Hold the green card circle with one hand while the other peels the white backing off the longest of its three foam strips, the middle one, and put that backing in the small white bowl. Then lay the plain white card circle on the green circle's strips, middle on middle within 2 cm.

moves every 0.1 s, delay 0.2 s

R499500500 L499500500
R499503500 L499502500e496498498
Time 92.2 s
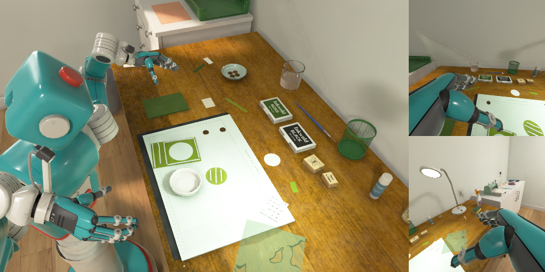C546 R469602318568549555564498423063t510492581i514569582m503570583r492570580l481569568e416624281 L476623430565561454438508422063t510508581i514431582m503430583r492430580l481431568e415645452

R500510499e504512500 L499509500e488502495
R500518499e507521499 L499518500e485509492
R499523500e505524498 L500523500e485514491
R499524500e503524498 L499524500e490517492
R498522500e504523498 L498522500e497521495
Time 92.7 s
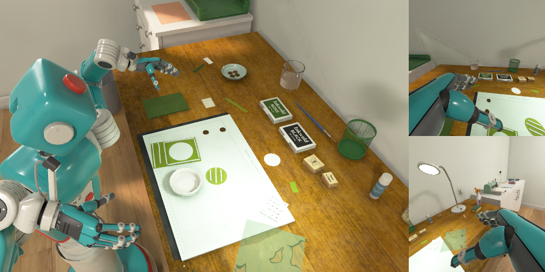C546 R469609317568549555564498423063t510492581i514569582m503570583r492570580l481569568e418631280 L476630430565561454438508422063t510508581i514431582m503430583r492430580l481431568e409649448

R498516501e505519500 L498517500e503520498
R498508501e506512501 L498509501e505513500
R498502501
R498499501
hold
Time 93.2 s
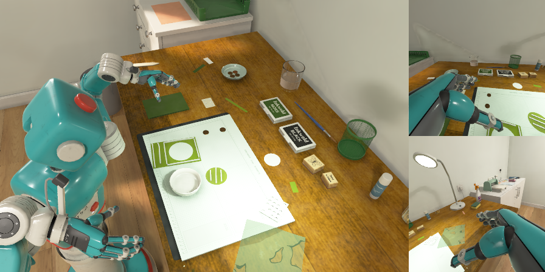C546 R469616317567549555564498423063t510492581i514569582m503570583r492570580l481569568e420639280 L476637430565561454438508422063t510508581i514431582m503430583r492430580l481431568e409657447

hold
R508498507495494498500 L506499497504503501500e511497506
R517497515489489497500 L513499495508506502500e522496511
R521498520487486496500 L517499493510508502500e529493511
R520499521487486496500 L517499493510508502500e529495510
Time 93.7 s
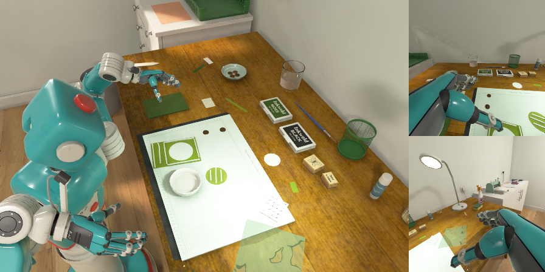C546 R473616321564552557570491429063t510492581i514569582m503570583r492570580l481569568e423639282 L479637429562564455434511425063t510508581i514431582m503430583r492430580l481431568e413656449

R519501521488486496500 L517500491510508503500e526492508
R519503522488486496500 L518501490511508503500
R519506522487486496500 L518502489511507502500
R519508523487486496500 L519503488510507502500
R518511523488486496500 L519505486510508502500
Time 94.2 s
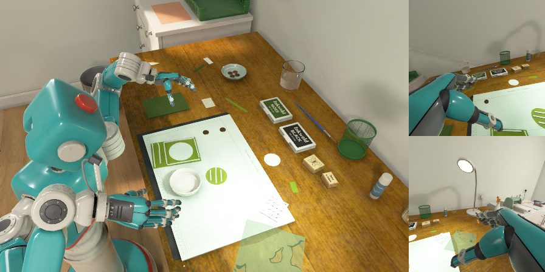C546 R484617332553561559584471454063t510492581i514569582m503570583r492570580l481569568e432639287 L489638424552576461424521439063t510508581i514431582m503430583r492430580l481431568e426651453

R518513523488486496500 L519507485510508502500
R517516523488486496500 L518508484510508502500
R515518524487486496500 L517509483510508503500
R514520524487486496500 L516510482510508503500
R513522523488486496500 L515511482510507502500
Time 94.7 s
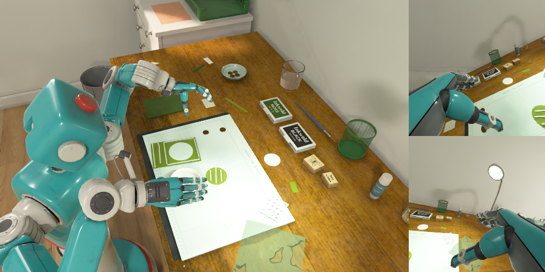C546 R493625345542572555590458486063t510492581i514569582m503570583r492570580l481569568e441642293 L499642416543585468415527455063t510508581i514431582m503430583r492430580l481431568e438646453

R512524523488486496500 L514513482510507502500
R510526523487486496500 L512515481510508502500
R508528522487487496500 L510515481510508502500
R507529522488487496500 L508516482510508502500
R506530521488486496500 L506516482510508503500
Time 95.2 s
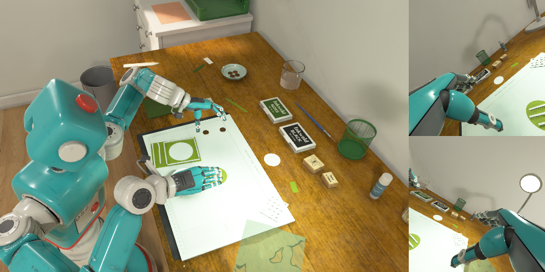C546 R500639358535581547586452519063t510492581i514569582m503570583r492570580l481569568e447647299 L507650407535591479408529473063t510508581i514431582m503430583r492430580l481431568e452646450

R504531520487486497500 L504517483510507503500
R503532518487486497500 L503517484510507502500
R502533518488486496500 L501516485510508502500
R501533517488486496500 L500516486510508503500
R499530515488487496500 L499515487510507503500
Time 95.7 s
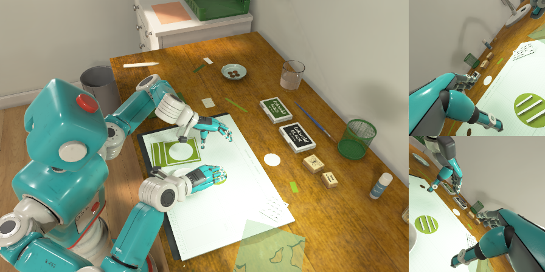C546 R503657368530589536573455551063t510492581i514569582m503570583r492570580l481569568e451653305 L510659398529596493404528492063t510508581i514431582m503430583r492430580l481431568e463651446

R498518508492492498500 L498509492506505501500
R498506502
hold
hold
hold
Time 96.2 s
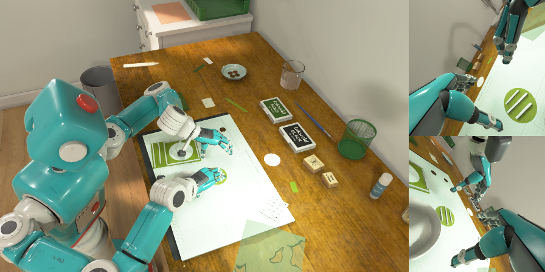C546 R503665372528592528565460565063t510492581i514569582m503570583r492570580l481569568e453655308 L509663395526597499403526502063t510508581i514431582m503430583r492430580l481431568e467653443

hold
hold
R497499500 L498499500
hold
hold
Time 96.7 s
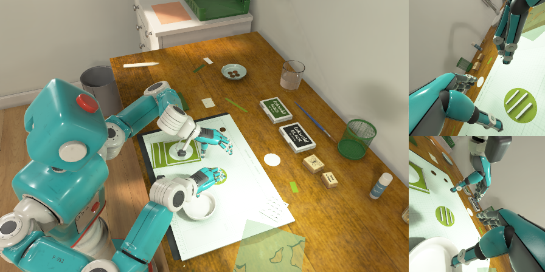C546 R503665372528592529565460564063t510492581i514569582m503570583r492570580l481569568e453655308 L509663395526597499403526501063t510508581i514431582m503430583r492430580l481431568e467653443

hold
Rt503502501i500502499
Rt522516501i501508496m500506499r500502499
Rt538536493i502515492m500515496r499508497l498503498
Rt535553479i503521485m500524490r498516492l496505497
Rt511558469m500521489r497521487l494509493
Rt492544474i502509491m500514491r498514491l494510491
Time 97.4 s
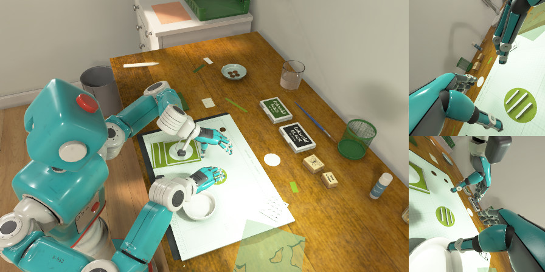C546 R503665372528592529565460564056t540514580i515581577m503580581r491575578l481570567e453655308 L509663395526597499403526501063t510508581i514431582m503430583r492430580l481431568e467653443

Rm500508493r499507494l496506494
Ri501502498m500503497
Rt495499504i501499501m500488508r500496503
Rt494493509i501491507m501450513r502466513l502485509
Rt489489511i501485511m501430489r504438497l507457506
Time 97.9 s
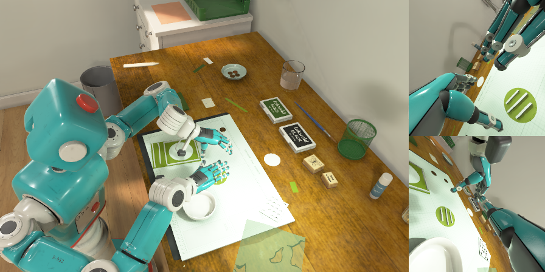C546 R503665372528592529565460564019t540567550i518592568m502599569r489592567l474579559e453655308 L509663395526597499403526501063t510508581i514431582m503430583r492430580l481431568e467653443

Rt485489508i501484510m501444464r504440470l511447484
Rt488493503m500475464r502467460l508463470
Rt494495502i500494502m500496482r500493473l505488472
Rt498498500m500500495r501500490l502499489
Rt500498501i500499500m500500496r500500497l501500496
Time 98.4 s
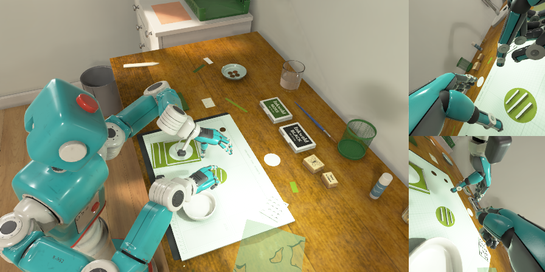C546 R503665372528592529565460564000t523554562i519574580m503526547r493524544l484524544e453655308 L509663395526597499403526501063t510508581i514431582m503430583r492430580l481431568e467653443

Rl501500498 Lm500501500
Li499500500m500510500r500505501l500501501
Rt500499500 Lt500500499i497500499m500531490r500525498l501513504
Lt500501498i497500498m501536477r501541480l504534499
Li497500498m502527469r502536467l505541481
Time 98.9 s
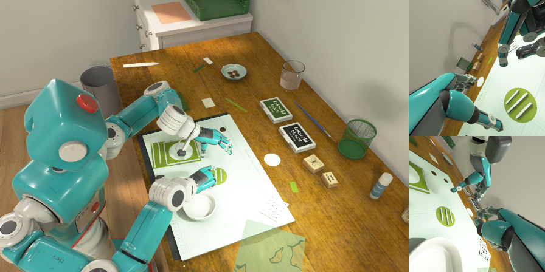C546 R503665372528592529565460564000t522552563i519572580m503526542r493525539l486525536e453655308 L509663395526597499403526501063t510508581i513431582m503437583r492433581l481432568e467653443

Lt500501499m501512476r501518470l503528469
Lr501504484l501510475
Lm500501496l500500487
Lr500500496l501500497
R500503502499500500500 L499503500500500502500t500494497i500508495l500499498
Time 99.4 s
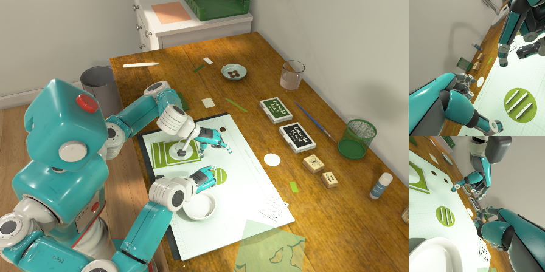C546 R503665372528592529565460564000t522552562i519572580m503526542r493525539l486525536e453655308 L509663395526597499403526501047t510508580i510431580m504471550r493474547l486475542e467653443

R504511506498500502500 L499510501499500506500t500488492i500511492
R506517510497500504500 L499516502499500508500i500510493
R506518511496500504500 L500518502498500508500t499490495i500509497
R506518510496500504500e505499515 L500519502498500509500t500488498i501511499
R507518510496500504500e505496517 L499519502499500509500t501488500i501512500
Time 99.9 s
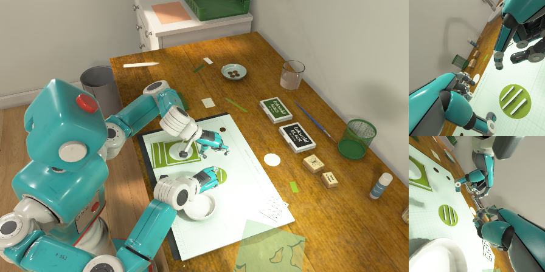C546 R505670375525594525567465566000t522552562i519572580m503526542r493525539l486525536e455656313 L509669396518598498402518501030t510497573i510443573m504471549r493474544l486474539e465653444

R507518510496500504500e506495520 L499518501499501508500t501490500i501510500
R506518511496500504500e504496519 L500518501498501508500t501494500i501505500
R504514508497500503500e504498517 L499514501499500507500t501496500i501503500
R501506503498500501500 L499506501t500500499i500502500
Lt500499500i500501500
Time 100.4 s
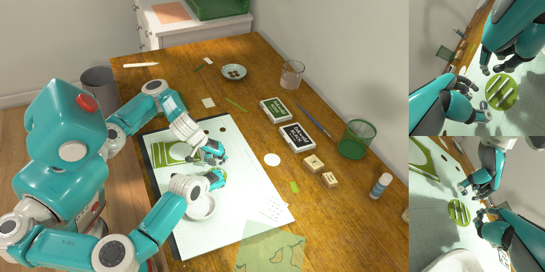C546 R509681381517597518569475568000t522552562i519572580m503526542r493525539l486525536e457654321 L510679397502600495400502501009t511483572i511456573m504471549r493474544l486474539e464654445

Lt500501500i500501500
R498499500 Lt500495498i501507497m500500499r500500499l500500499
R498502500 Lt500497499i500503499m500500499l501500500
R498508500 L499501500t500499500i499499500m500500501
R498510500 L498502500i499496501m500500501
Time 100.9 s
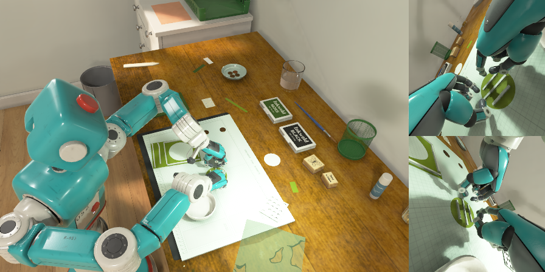C546 R510682381517597517569476569000t522552562i519572580m503526542r493525539l486525536e457654322 L510680397500600495400500501003t511479571i512462571m504471548r493474543l486474539e464654445

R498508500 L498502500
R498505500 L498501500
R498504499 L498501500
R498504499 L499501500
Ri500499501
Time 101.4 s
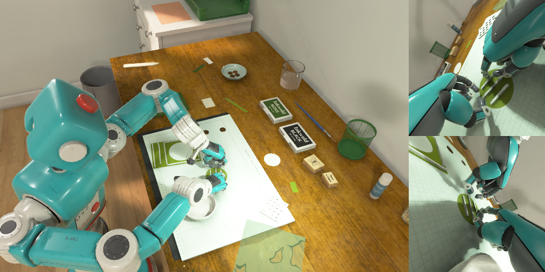C546 R510686381517597517569476568000t522552562i519574579m503526542r493525539l486525536e457656322 L509681397500600495400500501006t511480572i511458573m504471549r493474543l486474539e464653445

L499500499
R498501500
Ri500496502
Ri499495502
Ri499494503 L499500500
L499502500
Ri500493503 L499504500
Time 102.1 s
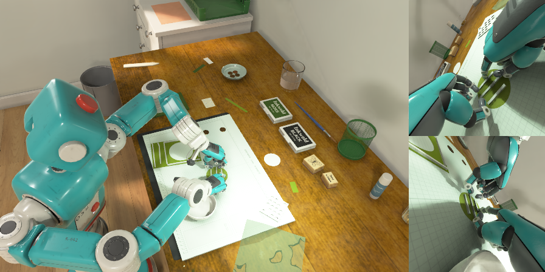C546 R510686381517597518569475568000t522552562i519577578m503526542r493525539l486525536e457656322 L509681397500600495400500501006t511480572i511458573m504471549r493474543l486474539e464654445

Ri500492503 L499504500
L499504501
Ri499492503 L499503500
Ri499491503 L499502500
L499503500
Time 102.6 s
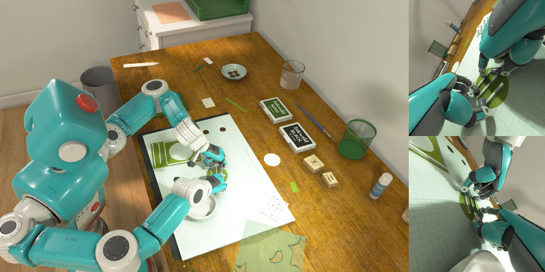C546 R510686381517597518569475568000t522552562i519576579m503526542r493525539l486525536e457656322 L510683397500600495400500501005t511480571i511458573m504471549r493474543l486474539e464653445

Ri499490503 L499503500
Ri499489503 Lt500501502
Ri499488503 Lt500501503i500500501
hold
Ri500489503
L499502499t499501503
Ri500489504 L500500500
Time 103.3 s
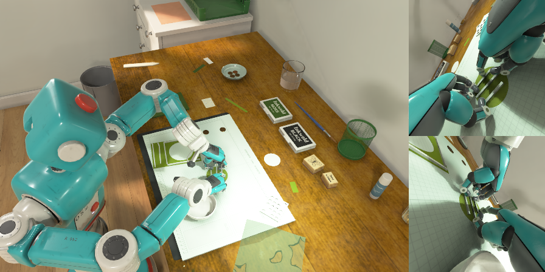C546 R510686381517597518569475568000t522552562i519575579m503526542r493525539l486525536e457656322 L509684397500600495400500501005t512480571i512458573m504471549r493474543l486474539e464653445

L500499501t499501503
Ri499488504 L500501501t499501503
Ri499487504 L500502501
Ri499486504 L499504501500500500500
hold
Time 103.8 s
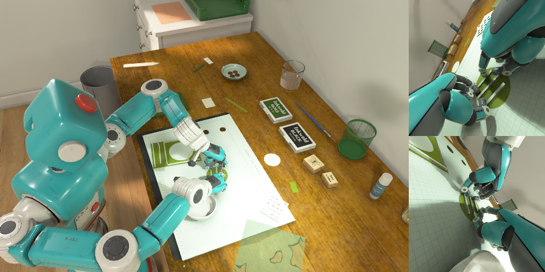C546 R510686381517597518569475568000t522552562i519575579m503526542r493525539l486525536e457656322 L510683397500600495400500501005t512480573i511458573m504471549r493474543l486474539e464653445

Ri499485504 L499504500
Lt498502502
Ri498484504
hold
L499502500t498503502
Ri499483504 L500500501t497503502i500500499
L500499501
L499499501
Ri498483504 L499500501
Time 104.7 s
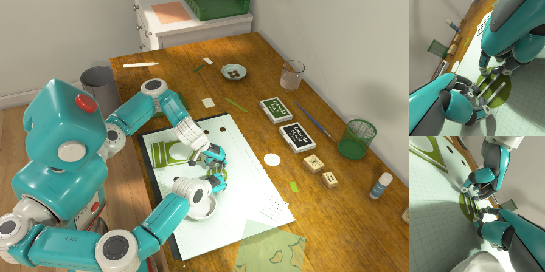C546 R510686381518597518569475568000t522552562i519574579m503526542r493525539l486525536e457656322 L510683398500600495400500501005t512480573i512458573m504471549r493474543l486474539e463653446

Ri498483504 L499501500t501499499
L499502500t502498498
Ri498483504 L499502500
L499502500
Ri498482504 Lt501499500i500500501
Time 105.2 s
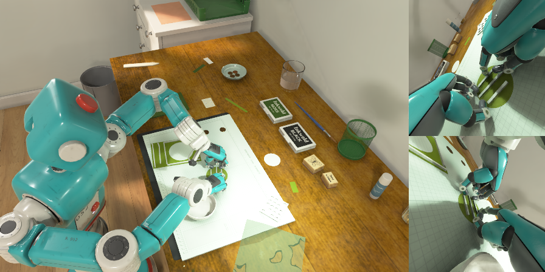C546 R510685381518597518569475568000t522552562i519573580m503526542r493525539l486525536e457656322 L510684398500600495400500501006t510481572i512458572m504471549r493474543l486474539e463653446

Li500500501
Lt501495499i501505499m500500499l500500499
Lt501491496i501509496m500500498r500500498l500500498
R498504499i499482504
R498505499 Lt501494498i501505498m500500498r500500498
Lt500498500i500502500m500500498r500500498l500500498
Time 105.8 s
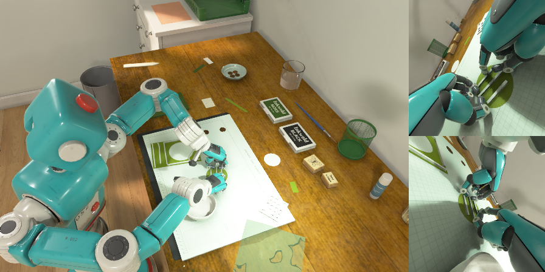C546 R510685381518597518569475568000t522552562i519573580m503526542r493525539l486525536e457656322 L510685398500600495400500501000t512475570i512464570m504471548r493474542l486474538e463653446

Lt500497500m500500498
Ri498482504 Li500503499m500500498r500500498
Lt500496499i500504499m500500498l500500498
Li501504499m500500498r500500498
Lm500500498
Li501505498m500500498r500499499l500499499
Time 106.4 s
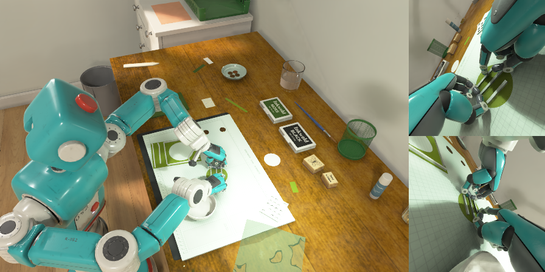C546 R510686381518597519569474568000t522552562i519574580m503526542r493525539l486525536e457656322 L510684398500600495400500501000t512474571i512464571m504471544r493474539l486474535e463653446

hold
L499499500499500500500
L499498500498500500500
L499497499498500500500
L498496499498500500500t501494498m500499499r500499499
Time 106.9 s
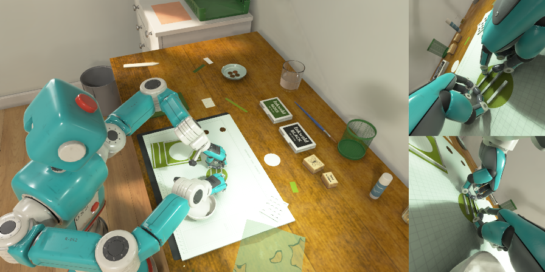C546 R510686381518597519568474568000t522552562i519573580m503526542r493525539l486525536e457656322 L510684398500600493400500501000t512474571i513464572m504471542r494473538l485473534e463653446

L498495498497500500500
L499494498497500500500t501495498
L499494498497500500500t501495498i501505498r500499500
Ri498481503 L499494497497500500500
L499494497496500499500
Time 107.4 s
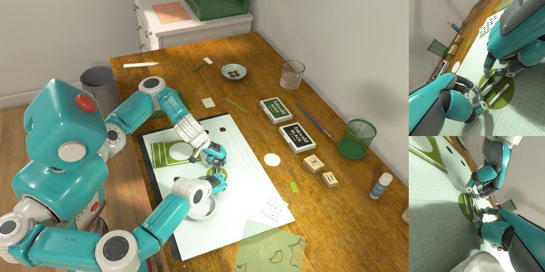C546 R510686381518597519568474568000t522552562i519573580m503526542r493525539l486525536e457656322 L510682397499599488400500501000t512473571i513465572m504470541r494472537l485473534e462652446

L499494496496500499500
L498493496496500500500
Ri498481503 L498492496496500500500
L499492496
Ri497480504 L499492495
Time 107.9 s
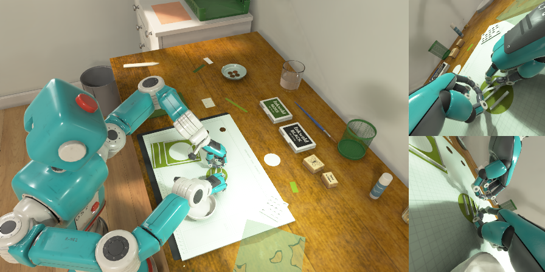C546 R510686381518597519568474568000t522552562i519573580m503526542r493525539l486525536e457656322 L510678395500598481400500501000t512473572i514466572m504470541r494472537l485473534e462651446

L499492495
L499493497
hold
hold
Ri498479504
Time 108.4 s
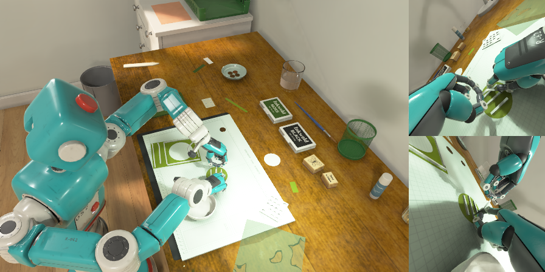C546 R510686382518597519568474568000t522552562i519573580m503526542r493525539l486525536e457656322 L510675394500598481400500501000t512473572i514466572m504470541r494472537l485473534e464653445

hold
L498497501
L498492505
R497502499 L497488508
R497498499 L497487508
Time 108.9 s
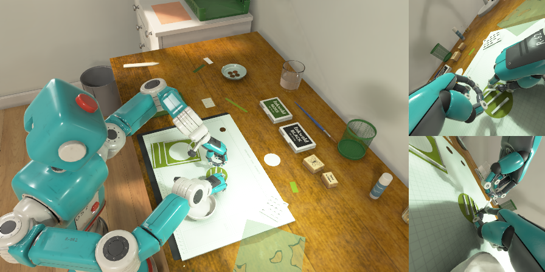C546 R510686381518597519568474568000t522552562i519573580m503526542r493525539l486525536e457656322 L510674395500598481400500501000t512473572i514466572m504470541r494472537l485473534e463652446

R496489497 L497486508
R493477495i498481502e499483496 L497486508
R489469489500501499500i499490500e495476485 L497487505
R483467481503504497500i501512498 L498487500
R479470472505506494500t499501499i502517498 L497489493500502500500
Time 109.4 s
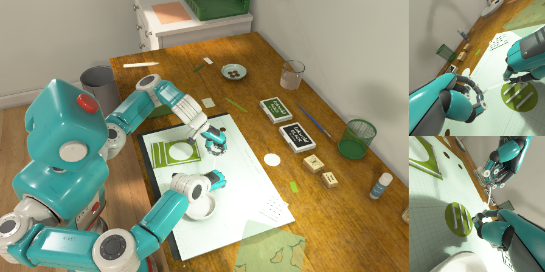C546 R508677379518597518569475568000t522551563i517554583m503526542r493525539l486525536e456650318 L509667399500598481400500501000t512473572i514466572m504470541r494472537l485473534e461650447

R477473465507508492500i502516497 L494494485500505500500
R479477461507511490500 L492498481500507500500e515506491
R484481457506513489500e476508461 L492499480500508500500e515506490
R488485454505514488500 L492498480500508500500e516506488
R490487453505514488500i500501500 L492499479500508500500
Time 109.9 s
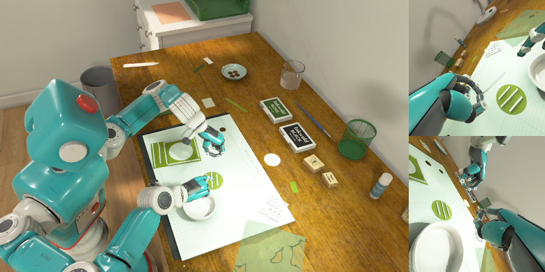C546 R499663361537590524574457552000t521552562i519572580m503526542r493525539l486525536e445646297 L507664391498598481401500510000t512473572i514466572m504470541r494472537l485473534e467653443

R490486454505514488500 L492499479500508500500
R490486454505514488500 L492499480500508500500
R491487454505514489500 L492498480500508500500
R491487454505514489500 L492498480500508500500
R491486454505515488500 L492499480500508500500
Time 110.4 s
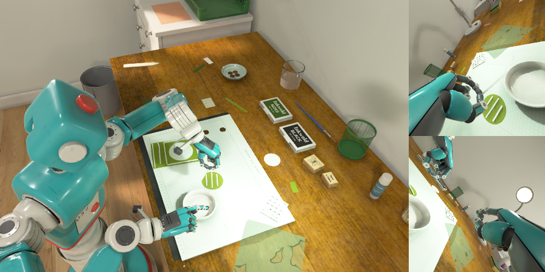C546 R495656335561577519572437527000t521552562i519573580m503526542r493525539l486525536e428651282 L503664380495598481403500525000t512473572i514466572m504470541r494472537l485473534e475656436

R491486454505515488500 L492499480500508500500
R492490464503511491500 L492499480500508500500
R495495482501505495500 L492498480500508500500
L494499485500507500500
L497499493
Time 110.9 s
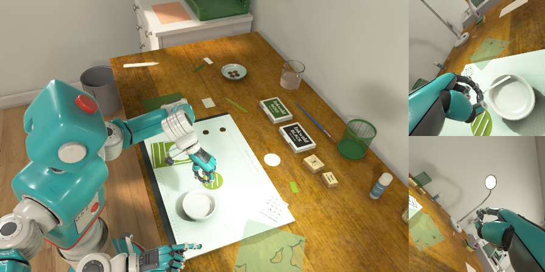C546 R492650316576564509564424508000t521552562i519573580m503526542r493525539l486525536e414655277 L500663370492598483408500539000t512473572i514466572m504470541r494472537l485473534e481658428

hold
hold
hold
L499500500
hold
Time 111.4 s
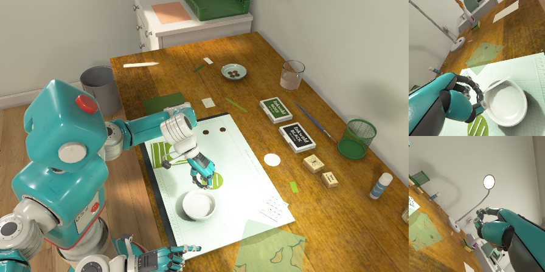C546 R492650316576564509564423508000t521552562i519573580m503526542r493525539l486525536e414655277 L499663368492598483409500542000t512473572i514466572m504470541r494472537l485473534e482658426

R500500501
hold
hold
hold
L500509502
L501518503
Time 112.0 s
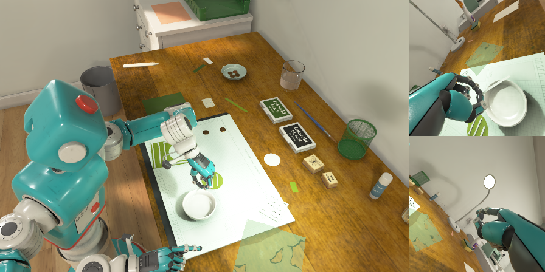C546 R492650316576564509564423508000t521552562i519573580m503526542r493525539l486525536e415655277 L499663368492598483409500542000t512473572i514466572m504470541r494472537l485473534e482658426

L502522504
L502521504
L501518503
L500515502
L499512501
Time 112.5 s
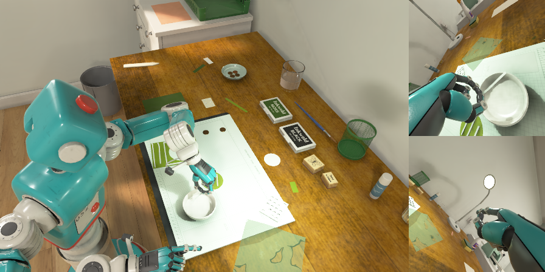C546 R492650316576564509564423508000t521552562i519573580m503526542r493525539l486525536e415655277 L500673369492598483409500542000t512473572i514466572m504470541r494472537l485473534e478662431

L499511500
L499510500
L499509500
L499506500
hold
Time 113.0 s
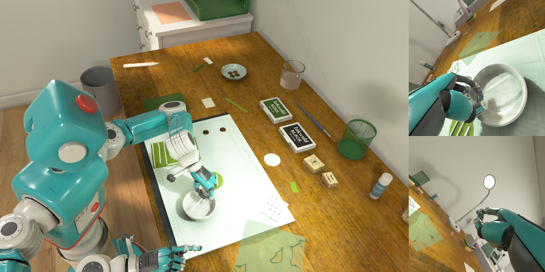C546 R492650316576564509564423508000t521552562i519573580m503526542r493525539l486525536e415655277 L501679369492598483409500542000t512473572i514466572m504470541r494472537l485473534e477664433

hold
hold
Lm500500501
Lt500501499i499500499m500501503r500501502l500500502
Lt499506500i498495500m500502505r500502504l501501505
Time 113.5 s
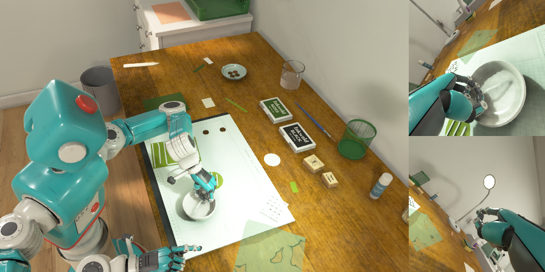C546 R492650316576564509564423508000t521552562i519573580m503526542r493525539l486525536e415655277 L501680369492598483409500542000t512473572i514466572m504470541r494472537l485473534e477664433

Lt499508501i498492501m500500505r500501503
Lt500507501i499491501m500500504l500501502
Li498493501m500499503r500500501l500500501
Lm500500502r500500501l500500501
hold
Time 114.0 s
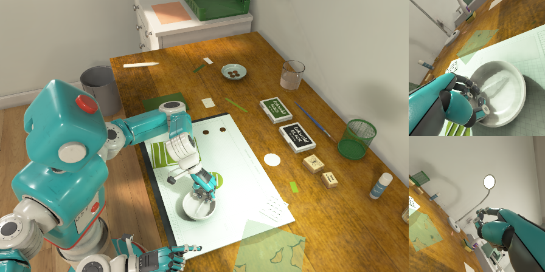C546 R492650316576564509564423508000t521552562i519573580m503526542r493525539l486525536e415655277 L501680369492598483409500542006t511480572i512457573m504471547r494473541l486474538e477664433

Li500500499r500500501
Li500501500r500500501
Lr500500501
Li500502500r500500501
hold
